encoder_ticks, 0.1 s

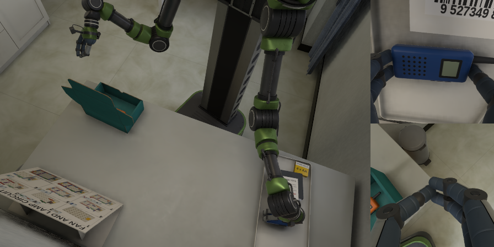R joints 46 10 123 54 -110 83, 491 -474 981, 53 -21 -82, -37 -93 1, 0, tips 0 -4 144, 12 4 146, -12 4 146. L joints 40 28 74 -39 -92 -105, 468 640 811, 0 0 -100, -50 87 0, 95, tips 0 55 146, 12 -57 146, -12 -57 146. Torso joints 577. Base. Camera 878 427 1904, -40 -29 -87, -64 77 4
2571,2166,3450,2665,800,2993,0,0,-4,144,12,4,146,-12,4,146,2506,2365,2885,1602,1002,850,95,0,55,146,12,-57,146,-12,-57,146,577,0,0,2048

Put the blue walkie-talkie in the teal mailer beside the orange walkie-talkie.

2571,2166,3450,2665,800,2993,0,0,-4,144,12,3,145,-12,3,145,2509,2375,2980,1601,921,822,80,0,44,146,12,-45,147,-12,-46,147,577,0,0,2048
